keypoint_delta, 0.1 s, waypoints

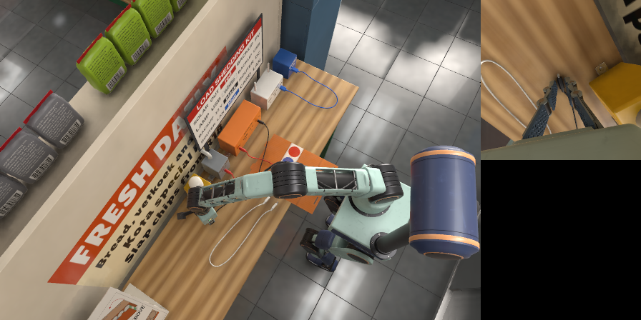R -226 1426 307, -1 100 -1, -59 0 81, 21. Base. Camera 1451, -6 93 36, 100 7 0

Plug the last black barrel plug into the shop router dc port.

R500505501500500499500500499 B500500500
